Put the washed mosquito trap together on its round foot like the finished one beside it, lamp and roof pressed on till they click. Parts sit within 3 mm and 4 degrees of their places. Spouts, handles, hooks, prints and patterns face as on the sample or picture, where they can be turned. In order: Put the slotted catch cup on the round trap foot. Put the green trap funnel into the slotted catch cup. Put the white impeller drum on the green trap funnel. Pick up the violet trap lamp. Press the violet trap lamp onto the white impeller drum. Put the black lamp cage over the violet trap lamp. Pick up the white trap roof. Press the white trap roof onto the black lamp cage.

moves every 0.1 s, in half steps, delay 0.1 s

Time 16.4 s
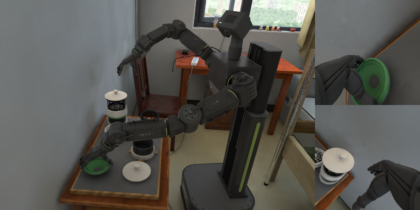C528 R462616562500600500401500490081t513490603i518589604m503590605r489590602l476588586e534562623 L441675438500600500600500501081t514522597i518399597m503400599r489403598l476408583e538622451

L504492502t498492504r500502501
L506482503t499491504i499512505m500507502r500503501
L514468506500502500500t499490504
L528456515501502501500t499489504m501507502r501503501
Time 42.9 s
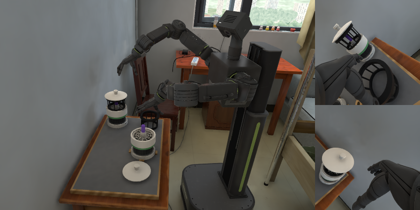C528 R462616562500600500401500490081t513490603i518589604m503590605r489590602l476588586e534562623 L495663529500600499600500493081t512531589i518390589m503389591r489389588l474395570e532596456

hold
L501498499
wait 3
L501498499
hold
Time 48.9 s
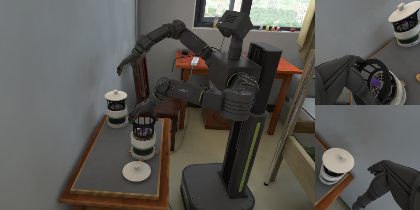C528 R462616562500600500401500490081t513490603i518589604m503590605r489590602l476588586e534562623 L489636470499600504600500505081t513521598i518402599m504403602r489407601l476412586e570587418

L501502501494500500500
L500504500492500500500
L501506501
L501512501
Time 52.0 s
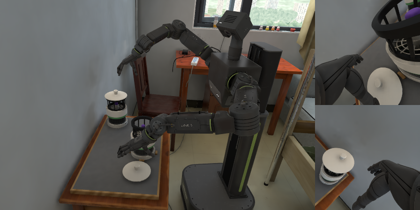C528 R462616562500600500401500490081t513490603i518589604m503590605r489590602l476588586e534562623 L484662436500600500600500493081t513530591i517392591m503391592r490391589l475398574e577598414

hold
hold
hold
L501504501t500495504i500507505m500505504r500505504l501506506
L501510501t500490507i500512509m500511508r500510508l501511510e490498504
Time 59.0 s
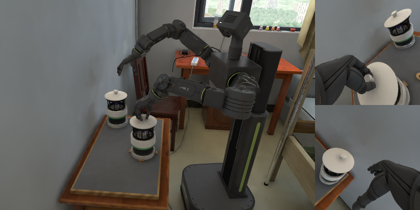C528 R462616562500600500401500490081t513490603i518589604m503590605r489590602l476588586e534562623 L488632470498600502600502493013t513479605i518454606m503453605r490459602l477458592e571585418

L503518500t500495499m500502499
L503524500t501496499i500503499
L501530499t501494499i500504499
Lt501490498i500506498m500503499
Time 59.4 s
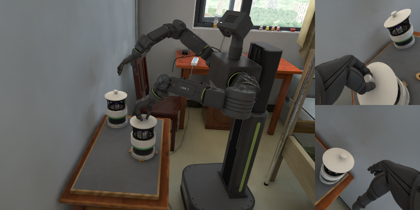C528 R462616562500600500401500490081t513490603i518589604m503590605r489590602l476588586e533562622 L488632470497600502600503493013t512479604i517454605m503453605r490459602l477458592e570586418

L501530499501500499500t501484496i500509497m500504499
Lt502481495i499510496m500505498
hold
Lt502482495r500501500l500501500
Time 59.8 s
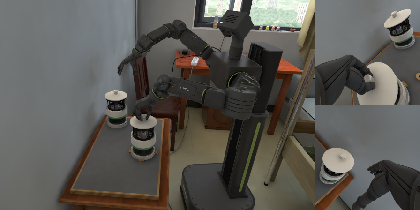C528 R462616562500600500401500490081t513490603i518589604m503590605r489590602l476588586e533563622 L488632470497600502600503493012t512478604i517454605m503453605r490459602l477458592e570586418

Lt502484496i500509497m501505499
L500526497t502487498i500507498m501504500
L500516497t502490498i500506498m501503499
L501506499t501492499i500505499m500502500
L501498499t501493499i500504499
L503492500t501494499i500503499m500501500
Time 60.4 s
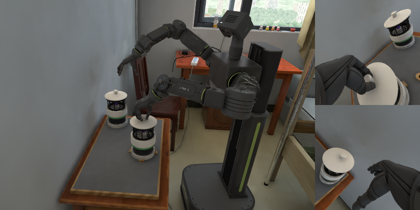C528 R462617562500600500401500490081t513490603i518589604m503590605r489590602l476588586e533563622 L488632470498600502600502493012t512479604i518454606m503454605r490460602l477459592e570586418

Lt500495499i500502499
L504492502
Lt500496499
hold
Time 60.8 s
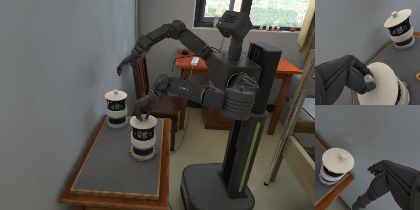C528 R462616562500600500401500490081t513490603i518589604m503590605r489590602l476588586e534562623 L488632470498600502600502493013t513479605i518454606m503453605r490460602l477459592e571586418

hold
Lt500494499
Lt500493499i500504499
L501502501
L501504501m500502499
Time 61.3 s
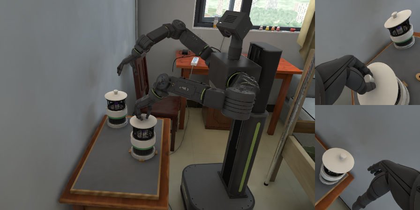C528 R462616562500600500401500490081t513490603i518589604m503590605r489590602l476588586e534562623 L488631470498600502600502493013t513479604i518454606m503453605r490460602l477459592e571586418

hold
L501502501t500494499
Lt500495500i499503499
L501500501
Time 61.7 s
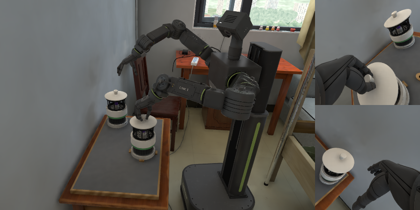C528 R462616562500600500401500490081t513490603i518589604m503590605r489590602l476588586e534562623 L488632470498600502600502493013t512479605i518454606m503453605r490460602l477459592e571586418

Lt500496499
Lm501501500
hold
L501494501i500502499
L501490501t500496500m500501500e501488501
L501488501e500488503
Li500503499
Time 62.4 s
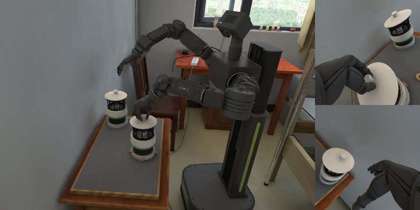C528 R462616562500600500401500490081t513490603i518589604m503590605r489590602l476588586e534562623 L488632470498600502600502493014t513480605i518453606m504453606r490460602l477459592e571585418

Lt500496499
hold
hold
hold
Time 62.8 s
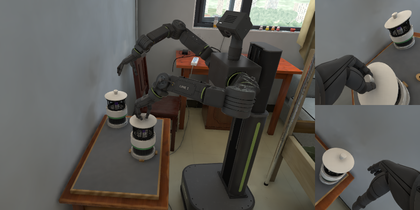C528 R462616562500600500401500490081t513490603i518589604m503590605r489590602l476588586e534562623 L488631470498600502600502493014t513480605i518454606m503453606r490460602l477459592e571584418

L501504501499500501500
L501508501496500501500
hold
hold
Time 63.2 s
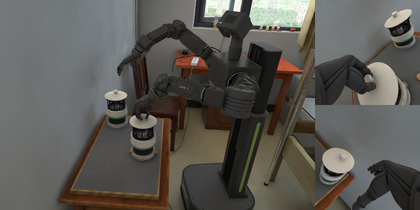C528 R462616562500600500401500490081t513490603i518589604m503590605r489590602l476588586e534562623 L488632470497600501600503493014t513480605i518454606m503453606r490460602l477459592e570585419

hold
L504500502
hold
hold
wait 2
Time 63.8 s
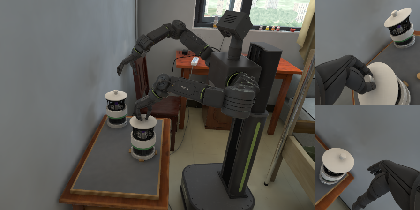C528 R462616562500600500401500490081t513490603i518589604m503590605r489590602l476588586e534562623 L488632470497600501600503493015t513480605i518453606m503453606r490460602l477459592e570585419

hold
L503500500
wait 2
Lt500498500i500501500m500501500
L501498501t500501500i500501500m500501500
Li500499500m500499500r500499500l500499500
Lt500502500i500498500m500498500r500498500l500498500
Lt500502500i500497500m500496500r500497500l500497500
L503496500t500503500i500497500m500496500r500496500l500496500
L503488500t500506500i500488500m500488500r500487500l500490500
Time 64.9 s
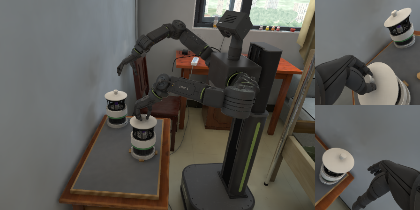C528 R462616562500600500401500490081t513490603i518589604m503590605r489590602l476588586e534562623 L488632470497600501600503493020t512483605i518451606m503450605r490457602l477456592e570585419

L507476502t500510500i500483500m500484500r500477500l500480500
L524466499t500514500i499480500m500481500r500475500l500476500
L545460499t500516500i499481500m500482500r500476500l499476499
L574458497t500517499i500482499m500482500r500480500l499479496
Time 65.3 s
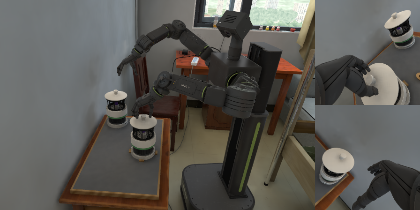C528 R461617562500600500401500490081t513490603i518589604m503590605r489590602l476588586e534562623 L491628470497600501600503493055t512497605i518429606m503429606r490430603l476430592e573584418

L595460493t500517497i500485500m500482500r500482500l500483494
L609460494t500517494i500483496m500482498r500484497l501486493
L611462492t500512494i500486495m500486496r500486496
L595470493t500506496i500491496l501495497
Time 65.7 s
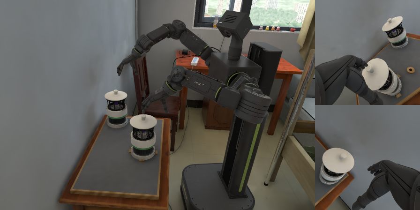C528 R462616562500600500401500490081t513490603i518589604m503590605r489590602l476588586e534562623 L506622469496600501600504493081t512517600i518409603m503408604r490409600l476411585e584587413

L572478495t500500499l500496497
L545486499t502498501
Lt502499501l500497498
Ll499497497
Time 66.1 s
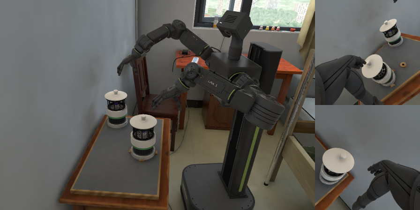C528 R462616562500600500401500490081t513490603i518589604m503590605r489590602l476588586e534562623 L515619468497600501600503493081t514516600i518405601m503404602r490404599l477409583e591589411

hold
Lt498500500
hold
hold
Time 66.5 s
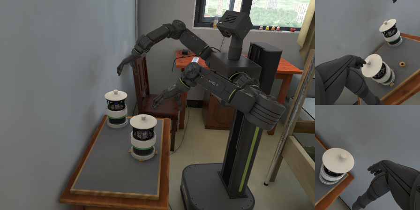C528 R462616562500600500401500490081t513490603i518589604m503590605r489590602l476588586e534562623 L516619468497600501600503493081t513517600i518405601m503404602r490404599l476408583e591589411

hold
hold
hold
hold
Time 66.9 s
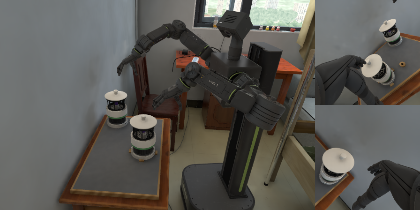C528 R462616562500600500401500490081t513490603i518589604m503590605r489590602l476588586e534562623 L516619468497600501600503493081t513517600i518405601m503404602r490404599l476408583e591589411

hold
hold
hold
hold
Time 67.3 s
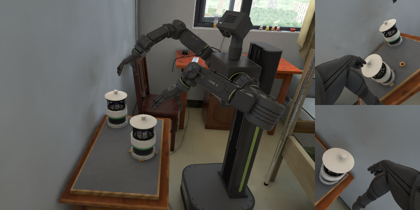C528 R462616562500600500401500490081t513490603i518589604m503590605r489590602l476588586e534562623 L516619468497600501600503493081t513517600i518405601m503404602r490404599l476408583e591589411

done
